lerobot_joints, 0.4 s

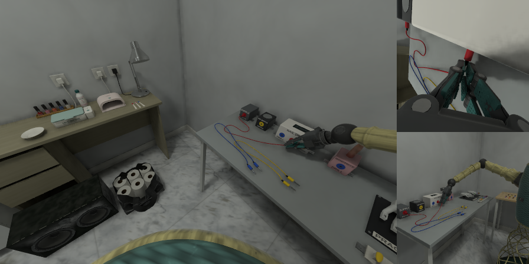R joints 123 53 36 102 -40 -27 41, 808 -277 50, 34 55 -76, -41 -64 -65, 6. Torso joints 547. Base. Camera 129 27 605, 72 24 -65, 32 -95 0
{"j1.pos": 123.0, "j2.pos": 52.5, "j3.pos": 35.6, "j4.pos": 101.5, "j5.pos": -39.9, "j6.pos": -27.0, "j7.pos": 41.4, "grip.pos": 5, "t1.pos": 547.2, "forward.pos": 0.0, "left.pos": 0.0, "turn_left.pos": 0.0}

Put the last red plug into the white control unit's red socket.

{"j1.pos": 122.9, "j2.pos": 52.3, "j3.pos": 35.2, "j4.pos": 100.7, "j5.pos": -40.0, "j6.pos": -26.1, "j7.pos": 41.7, "grip.pos": 0, "t1.pos": 547.2, "forward.pos": 0.1, "left.pos": 0.0, "turn_left.pos": 0.0}
